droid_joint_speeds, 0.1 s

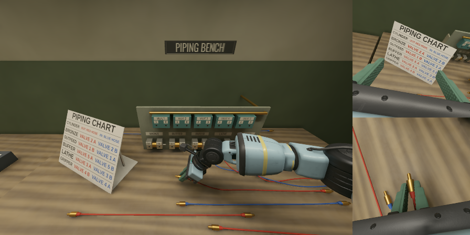R joints 105 32 -101 101 89 -47 -10, 494 -27 919, 11 50 -86, 97 -22 -1, 15. L joints 82 129 -45 123 121 -41 -5, 360 516 1251, 83 -9 -55, -11 -99 0, 110. Torso joints 461. Base. Camera 170 0 1403, 87 0 -49, 0 -100 0

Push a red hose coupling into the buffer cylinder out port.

[0.09, 0.09, -0.03, 0.17, -0.48, -0.02, 1.00, 1.00, -0.01, 0.00, 0.01, 0.01, 0.00, 0.00, 0.01, 0.00, 0.001, 0.000, 0.000, 0.00]
